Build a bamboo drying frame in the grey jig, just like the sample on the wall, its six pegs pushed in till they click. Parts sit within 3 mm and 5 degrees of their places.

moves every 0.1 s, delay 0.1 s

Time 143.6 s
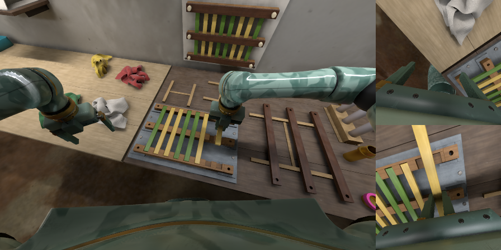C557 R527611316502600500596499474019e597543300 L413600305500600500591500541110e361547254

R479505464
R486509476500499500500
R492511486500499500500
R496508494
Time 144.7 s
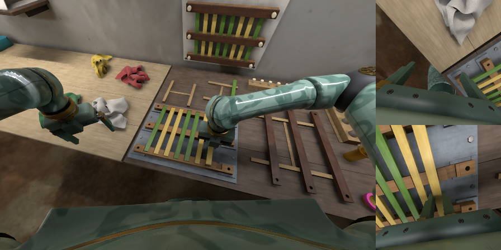C557 R518616301501600500597499476019e589547304 L413600305500600500591500541110e361547254

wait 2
R499503500503500506500
R499507501505500512500
R501507500504500512500
R501504500503500508500
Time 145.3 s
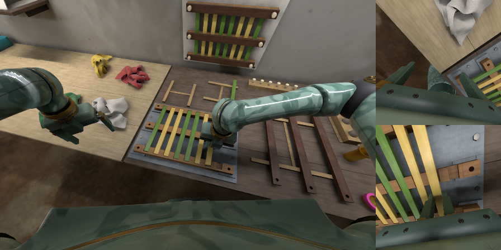C557 R518618302490599504597510476019e594550301 L413600305500600500591500541110e361547254

R500502499501500504500
R499501498
R499501499499500501500
R500501499
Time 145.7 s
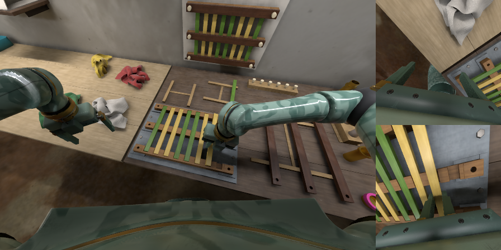C557 R518619301485599505596516476019e598553297 L413600305500600500591500541110e361547254

R502501500499500500500
R503501499499500499500
R502502499498500494500
R501503499497500488500
